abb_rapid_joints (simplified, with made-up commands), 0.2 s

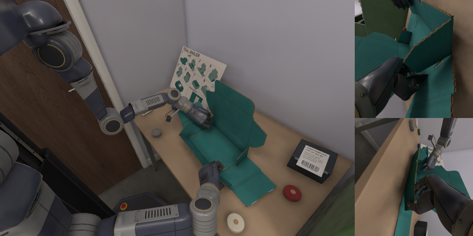R joints 0 2 5 81 59 -64 -132, 480 -84 52, 65 19 -74, -13 98 14, 29, tips 15 24 124, 20 68 125, 4 68 125, -12 69 122, -28 71 109. L joints -5 11 25 73 45 -56 -117, 549 217 35, 57 15 -81, -36 93 -7, 0, tips 15 -37 106, 20 -51 107, 6 -46 60, -10 -43 56, -22 -42 51. Torso joints 675. Base. Camera 330 -366 649, 9 74 -66, 97 -22 -12
T_ROB_R: MoveAbsJ [0.1,2.4,4.5,80.8,59.2,-63.8,-132.4], v10, fine, tool0;
T_ROB_R: g_MoveTo 29.1;
T_ROB_R: Set_thumb [15.3,24.3,124.3];
T_ROB_R: Set_index [20.0,68.5,125.0];
T_ROB_R: Set_middle [3.7,68.4,125.0];
T_ROB_R: Set_ring [-12.4,68.7,121.8];
T_ROB_R: Set_little [-27.9,70.6,109.3];
T_ROB_L: MoveAbsJ [-4.9,11.1,24.7,73.2,44.8,-56.1,-117.5], v10, fine, tool0;
T_ROB_L: g_MoveTo 0.0;
T_ROB_L: Set_thumb [14.6,-37.3,105.8];
T_ROB_L: Set_index [19.7,-50.9,106.6];
T_ROB_L: Set_middle [6.0,-46.1,60.4];
T_ROB_L: Set_ring [-10.0,-43.2,55.8];
T_ROB_L: Set_little [-21.8,-41.6,51.2];
Set_torso [674.9];
Set_base [0.0,0.0,0.0];

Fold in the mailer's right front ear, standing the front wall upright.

T_ROB_R: MoveAbsJ [-0.7,5.5,3.3,81.2,52.9,-68.2,-133.0], v80, fine, tool0;
T_ROB_R: g_MoveTo 27.2;
T_ROB_R: Set_thumb [14.8,25.1,124.5];
T_ROB_R: Set_index [20.2,67.0,124.7];
T_ROB_R: Set_ring [-12.4,68.8,121.8];
T_ROB_R: Set_little [-27.8,70.8,109.3];
T_ROB_L: MoveAbsJ [-4.5,11.2,25.0,70.4,45.4,-55.5,-119.5], v80, fine, tool0;
T_ROB_L: Set_thumb [19.1,-53.3,96.3];
T_ROB_L: Set_index [21.8,-39.2,98.8];
T_ROB_L: Set_middle [6.2,-46.0,63.1];
T_ROB_L: Set_ring [-10.4,-42.8,55.7];
T_ROB_L: Set_little [-21.2,-40.8,51.8];
Set_torso [673.7];
Set_base [-0.1,0.0,0.0];
